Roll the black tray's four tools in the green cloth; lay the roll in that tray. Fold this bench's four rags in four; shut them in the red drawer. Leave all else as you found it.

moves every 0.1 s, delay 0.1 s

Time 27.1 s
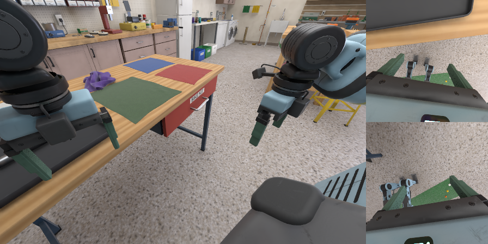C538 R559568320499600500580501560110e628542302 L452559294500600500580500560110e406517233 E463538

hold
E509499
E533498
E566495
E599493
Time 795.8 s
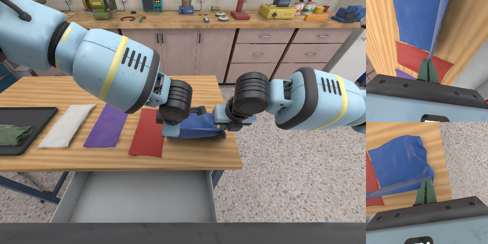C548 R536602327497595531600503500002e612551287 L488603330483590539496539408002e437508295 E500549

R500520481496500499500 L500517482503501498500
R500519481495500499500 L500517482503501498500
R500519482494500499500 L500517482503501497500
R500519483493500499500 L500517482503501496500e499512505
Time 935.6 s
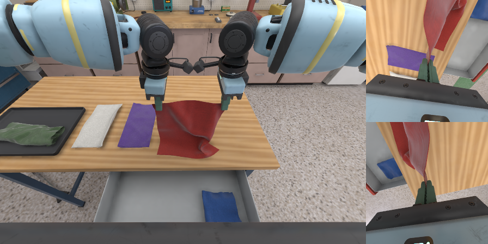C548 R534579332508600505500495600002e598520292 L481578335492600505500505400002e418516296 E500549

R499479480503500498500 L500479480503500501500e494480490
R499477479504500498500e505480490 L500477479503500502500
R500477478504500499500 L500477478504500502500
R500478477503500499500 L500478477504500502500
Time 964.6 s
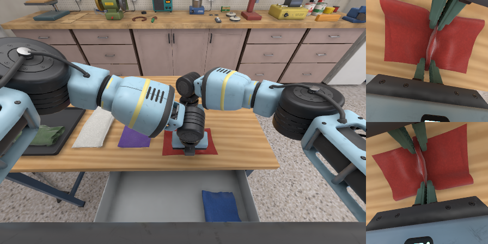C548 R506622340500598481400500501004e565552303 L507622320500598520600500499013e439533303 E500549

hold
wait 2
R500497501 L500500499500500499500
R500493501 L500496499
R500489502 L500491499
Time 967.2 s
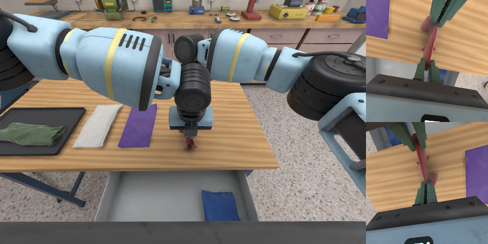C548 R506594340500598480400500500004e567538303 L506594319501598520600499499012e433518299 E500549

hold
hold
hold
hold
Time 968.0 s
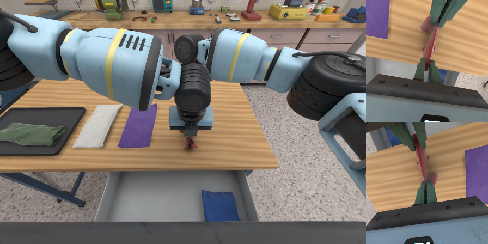C548 R506594340500598480400500500004e567538303 L506594319501598520600499499015e433518299 E500549

L500500500500500500538
hold
hold
L500502500501500501500
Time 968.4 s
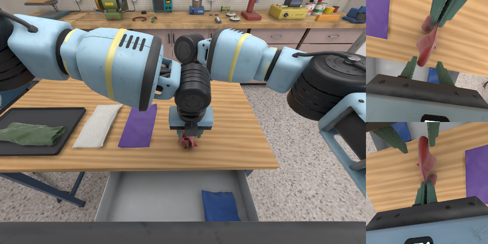C548 R506594340500598480400500500004e567538303 L506594319501598520600499499050e433518299 E500549

L500504501
L500507501501500500500
L500509501502500499500
L500510501502500500500
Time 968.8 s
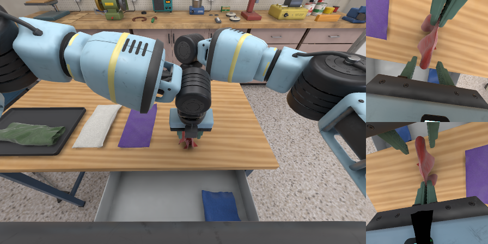C548 R506594340500598480400500500004e566538303 L506597319501598522600500499050e434519300 E500549

L500510502502500500500
L500509502502500500500e504502501
Re500498501 L500508501e503499500
L500504500501500500500e503500500
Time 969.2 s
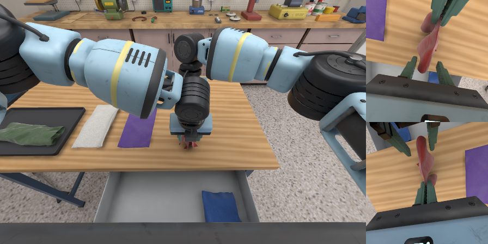C548 R506593339500598480400500500004e567537303 L506600319500597524600500499050e435519299 E500549

hold
hold
hold
hold
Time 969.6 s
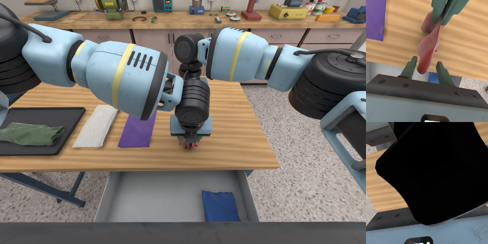C548 R506593339500598480400500500004e567536303 L506601320500597525600500499050e435519300 E500549

hold
hold
hold
L500500500500500500490
L499500500
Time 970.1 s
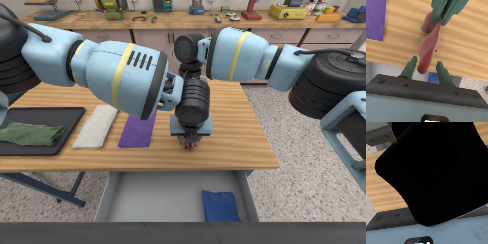C548 R506593339500598480400500500004e567536303 L506601320500597525600500499046e435519300 E500549

hold
hold
L500500500500500500490
hold
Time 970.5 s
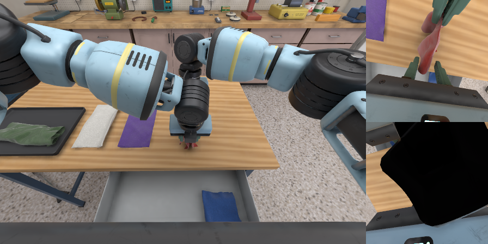C548 R506593339500598480400500500004e567536303 L506601320500597525600500499030e435519300 E500549

L499500500500500500492
hold
L499500500
L499500500500500500490
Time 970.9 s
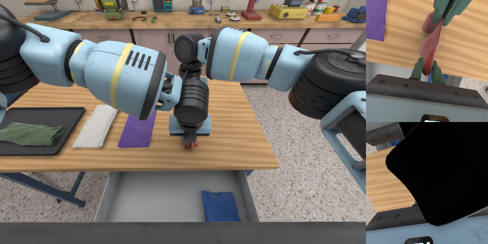C548 R506593339500598480400500500004e567536303 L506601320500597525600500499022e434519300 E500549

L499500500500500500490
L500500500500500500503
hold
L500500500500500500493
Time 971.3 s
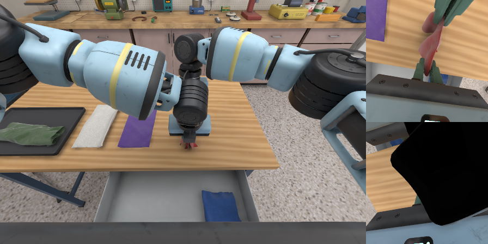C548 R506593339500598480400500500004e567536303 L506601320500597525600500499015e434519300 E500549

L500500500500500500493
L500500500500500500494
hold
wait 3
L500500500500500500490
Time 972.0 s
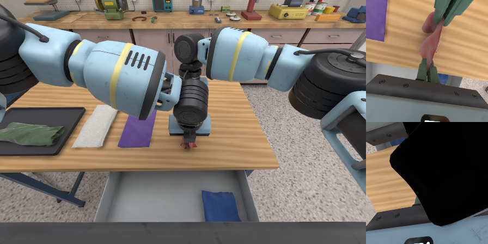C548 R506593339500598480400500500004e567536303 L506601320500597525600500499005e434519300 E500549

hold
hold
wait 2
R500497500500502500500 L499493498497501500500
R501495499500504501500 L499487497494503500500
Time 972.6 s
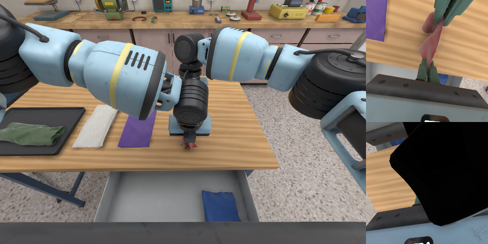C548 R506592339500598480400500502004e567536303 L506599319501597522600500498004e434519300 E500549

R502493497500505501500 L498483496493506501500
R503494496500507500500 L497483495493507501500
R503495496500508500500 L496487494495508501500
R503497494500510500500 L496492493496509500500
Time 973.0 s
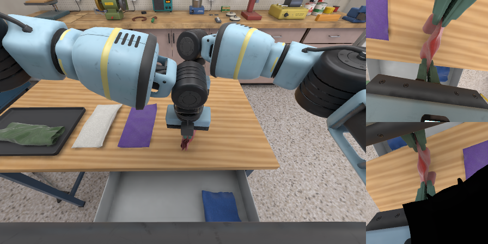C548 R507590338497598481401499513004e570535302 L504593317501599513599500487004e430518299 E500549

R504498491500511500500 L496496492497511500500
R505498489500513500500 L496496491498513500500
R504498487500514500500 L495497490499514501500
R504498485500515500500 L494497489499515501500e492496498
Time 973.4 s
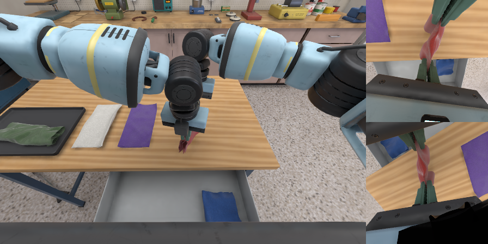C548 R508589333494598482405500530004e577534302 L502591313503599511596500471004e426518299 E500549

R505499485500515500500e519494496 L494498489499516500500
R505499484499515500500 L495498489500516500500
R504498485500515500500 L495498490500515500500
R504500485500515500500 L495500491499515500500
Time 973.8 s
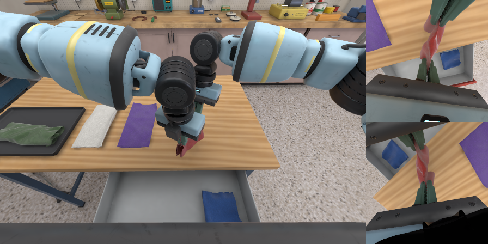C548 R511588325489598484415499553004e585532300 L500590308505599509585500447004e423517298 E500549

R504500486500515500500 L495500492499514500500
R503501486499514500500 L496500492500514500500
R503501485499514500500 L496500493500515500500
R503500486500515500500e512495495 L496501493500515500500
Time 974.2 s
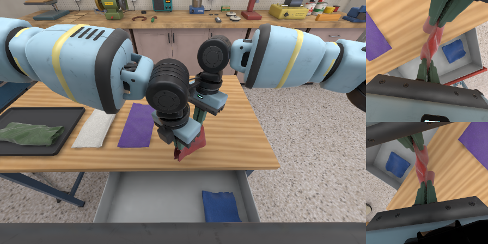C548 R512589320486598485427500568004e591531298 L498590305507600507573500432004e419519297 E500549

R503500486500515500500e512492494 L496501493500514500500
R503501485500514500500 L496501493500514500500
R503502484500514500500 L496501494500514500500
R502501485500514500500 L496501494500514500500
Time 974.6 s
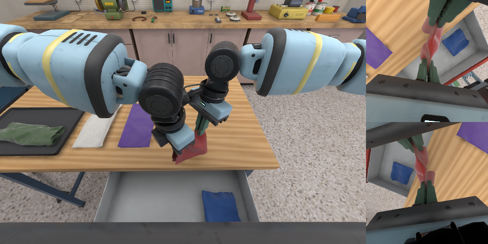C548 R514590312483598489445500584004e596529295 L496591302508600505555500417004e417520297 E500549

R502500485500514500500 L497501493500514500500
R502501485500514500500 L497501493500514500500e497500499
R501502484500513500500 L497502493500514500500
R500502483500513500500e506494496 L497502492500513500500
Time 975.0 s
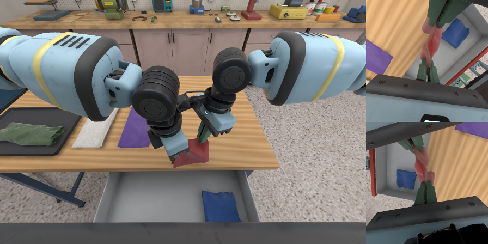C548 R514590306481598492461500592004e599528293 L495591299509600504539500408004e415520297 E500549

R500502482500513500500e504492496 L498503491500513500500
R500505480500514500500 L498505489500513500500
R500508479500514500500 L498508488500514500500
R500508479500514500500 L499507488500514500500
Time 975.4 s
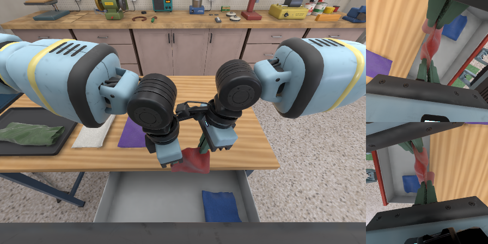C548 R514592298480598497480499598004e601526292 L494593295510600502520500402004e414522297 E500549

R500509480500513500500 L499508488500513500500
R499509481500512500500 L499509489500512500500
R499507484500509500500 L499508492500509500500
R500505488500507500500 L499505494500506500500
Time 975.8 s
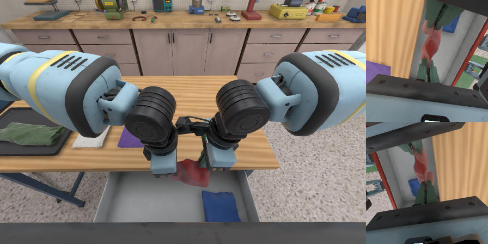C548 R514595290480598500497499600004e601526292 L494597291510600501503500400004e414525298 E500549

R500503494e500497500 L500503496500504500500
hold
L500500500
hold
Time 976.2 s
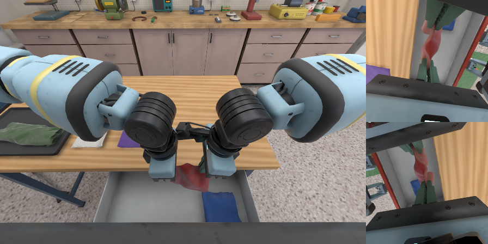C548 R514596288480598501500500600004e600525292 L494598290510600500499500400004e414525298 E500549

hold
hold
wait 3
R500501500 L500501500
R500505500 L499504500
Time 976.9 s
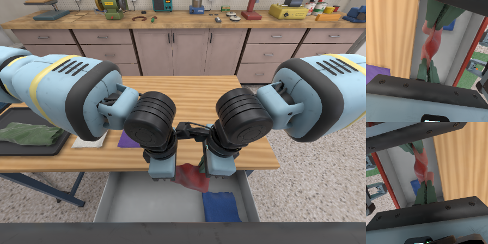C548 R514596288480598500500500600004e600525292 L494598290510600500499500400004e414525298 E500549

R499509500 L499509500
R499514500 L498514500
R499518500 L497517500500500499500e498508501
R499521500 L497519500e499509501
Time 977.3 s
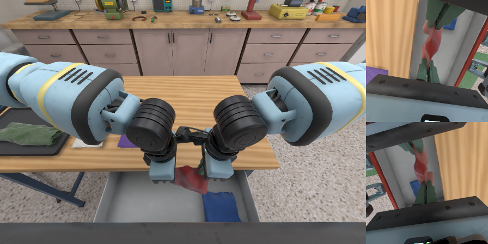C548 R514602288480598500500500600004e599528294 L493603290510599500499500400004e413528298 E500549

R499522500500501500500 L498521499e500511502
R499522500 L498522500e501512502
R500522500 L499522501
R500521503501500500500 L499520503501500500500
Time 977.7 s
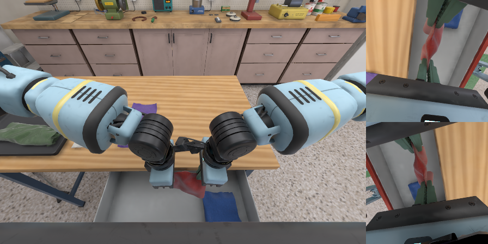C548 R513612288480598500501500600004e598534295 L492613290511599500500500400004e414534299 E500549

R500522506503500500500 L499521505503500500500
R500522509505501500500 L500521509505500500500
R501522511507501500500 L501522511506499500500
R501521511507501500500 L501521511507499500500
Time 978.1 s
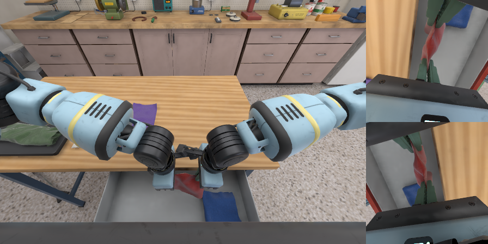C548 R513621292480598507501493600004e596540297 L492622294510599506500506400004e415540300 E500549

R500521508506501500500e495511503 L500520507506500500500
R500520504 L500520503504500499500e504510502
R500520500502500500500 L499520500502500499500
R500518498502500500500 L500518498502500500500
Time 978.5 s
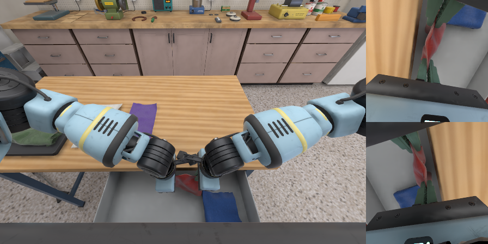C548 R513629293480597513502488599004e595545297 L492631295511599513501513401004e417544301 E500549

R500518496502501500500 L500517497
R500515495502501500500 L500515495502500500500
R500513493502500500500 L500512493502500500500
R500510489503500500500 L500509488503500500500
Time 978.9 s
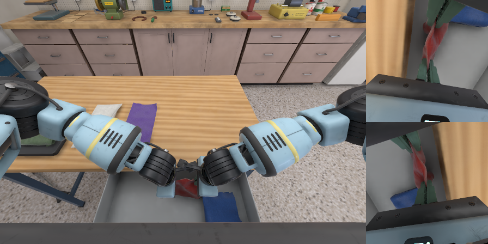C548 R513636291480597515502485599004e593551297 L492637293510598515501515401004e419549301 E500549

R500509485504500500500 L500507485503500500500
R500508483 L500507482503500500500
R500508483502501500500 L500507482502500500500
R500508483 L500508483
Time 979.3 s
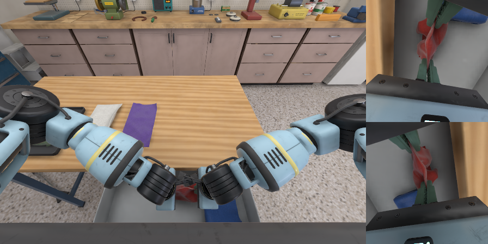C548 R513640284480596519503481598004e592557297 L492641286510598519501519402004e421554301 E500549

R500509483e494510500 L500508484e507509500
R500510484 L500509484e507509499
R500510484 L500509484e506511499
R500510484 L500509484e505513499
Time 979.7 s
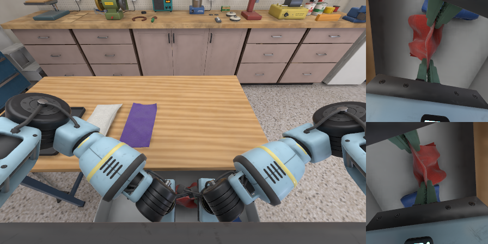C548 R513644278480596520503481598004e589562297 L492645279510598519501519402004e424559301 E500549

R500510484 L499509484e505513498
R500510484499499500500 L500509484499500500500e505512498
R500512483497499500500 L500510483497500500500e504512498
R500511484496500500500 L500510484496500500500e503511498
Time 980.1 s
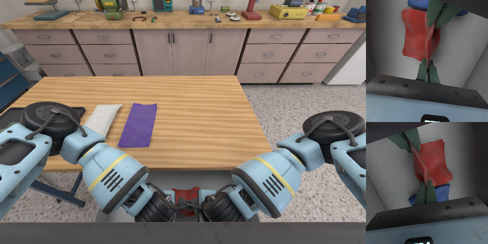C548 R513648270480596517502483598004e588568296 L492649272510598517501517402004e426565300 E500549

R500509486497500500500 L500507486497500500500
R500507489497500500500 L500506488497501500500
R500506491496500500500 L500505490496501500500
R500504493496500500500 L500503493496500500500
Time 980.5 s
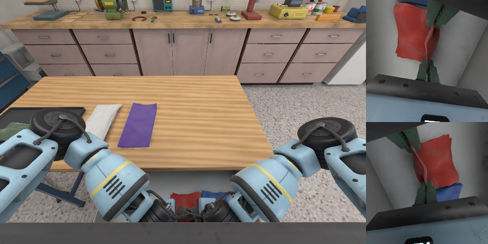C548 R513652265480597512502488599004e587571295 L492652267510599512500512401004e427568299 E500549

R500503495 L500502495497500500500
R500502497499500500500
hold
hold
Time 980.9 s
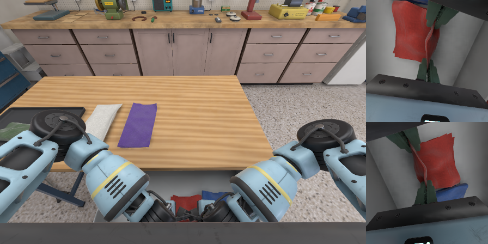C548 R513652264480597510502490599004e587572294 L492652265510599510500510400004e426568299 E500549

hold
R501500499499499499510 L500500499499500500510
R501500497498499499516 L500500497498500500515
R500499495496499500500 L500500495497500500500
R499499493495499500504 L500499492495500500505
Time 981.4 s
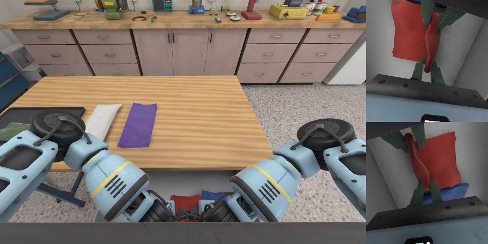C548 R514652263480598508501492600020e587572295 L492652265510599508500508400019e426568299 E500549

R500499491493499500500 L500499489493501500500
R500499487492500500500 L500498487492501500500
R500498485493500500500 L500498485493500500500
R500498482494499500500 L500498483494500500500
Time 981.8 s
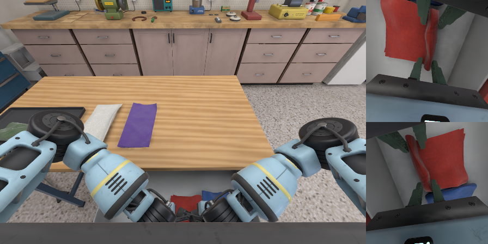C548 R514652257480598497500504600024e588571295 L492652259510599497500497400024e425569298 E500549

R499498482495499500500 L500497482495500500500
R499497483496500500500 L500496483496500500500
R500494487496500500500e497498501 L500494487496501500500
R500490492496499500503 L500491493496501500500
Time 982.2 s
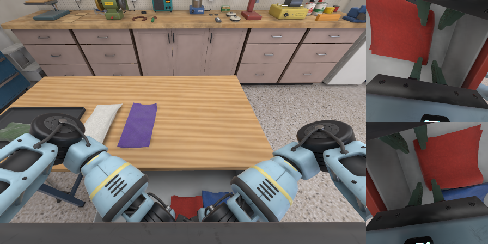C548 R513650251480598491500510600024e587573294 L492650252510599491500491400024e426570298 E500549

R500483496496499500500 L500483497496500500500e499486504
R499477499496500500500 L499477499497500500503
R499474504498500499500 L498474503
R498475510501500498500 L497476508500500499500
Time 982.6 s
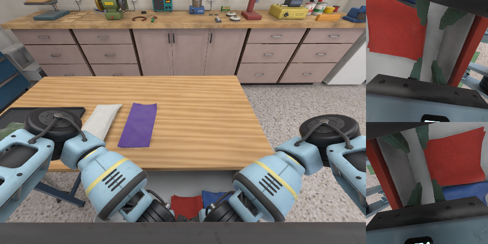C548 R513642250481597485499515599027e587566297 L491642251510598486499486401027e424564300 E500549

R497475517502500498500 L495476515502499497500
R496476523502500497504 L493476520502500497503
R496477525503500498500 L494478522503500498500
R496479525503500498506e499473504 L495481523503500498503
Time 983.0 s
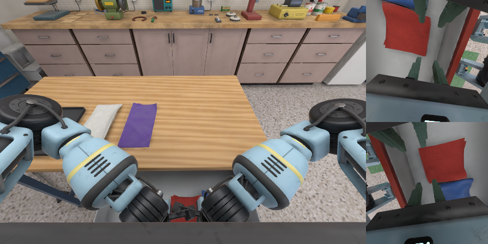C548 R512632258484598488499512599031e586556299 L489632258514598488499488401030e417554300 E500549

R498481525503500499500e502475502 L495482524503500499500
R498482525503500500503 L495482524503499500503
R498482526504501500500 L496483525504499500500
R498482527504501500503 L496484527504500500500
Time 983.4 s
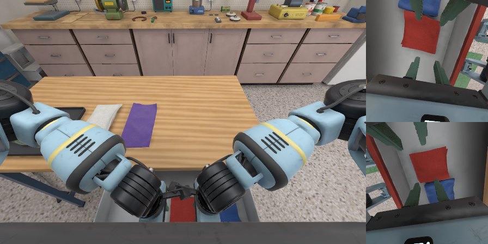C548 R511623270485599494500506600036e588546300 L487623270515599494499494400036e410545299 E500549

R498485525504500500500 L496486526504500500500e491481496
R498487523503500500500 L496487524504500500504
R499490518503500500500 L497490519503500500500
R500494513 L498494513
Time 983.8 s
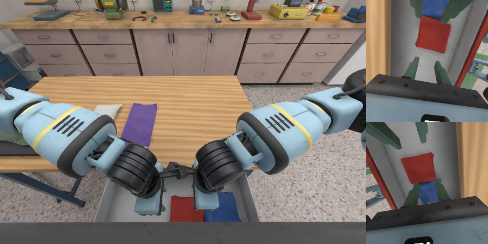C548 R510618279485599498500502600039e590541299 L485618279515599499499499400040e406538297 E500549

R500497507 L500497507501500500500
hold
L500500500
hold
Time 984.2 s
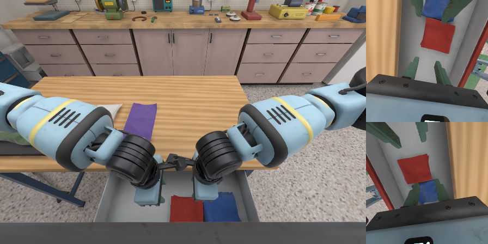C548 R510617281485599500500500600039e590540299 L485617282515599500499500400040e405538297 E500549

hold
B500503500
B500509500
B500515500
B500521500
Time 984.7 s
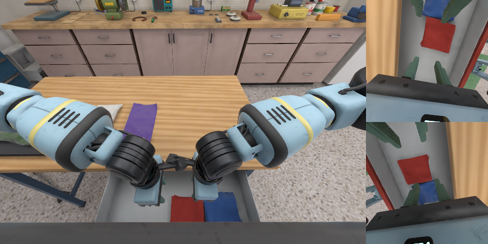C548 R510617281485599500500500600039e589540299 L485617282515599500499500400040e404538296 E500549

B501526500
B501530499
B500534499
B500535500
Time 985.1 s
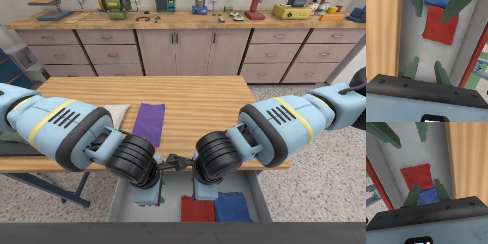C548 R510617281485599499500500600039e588540299 L485617282515599500499500400040e403538296 E500549

B501535500
B501534500
L501500501 B500533499
B500529500
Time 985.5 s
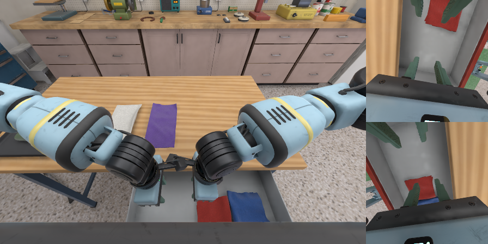C548 R510617281485599499500501600039e590540298 L485617281515599500499500400040e405538296 E500549

B500525500
B500520500
B500514500
B501507500
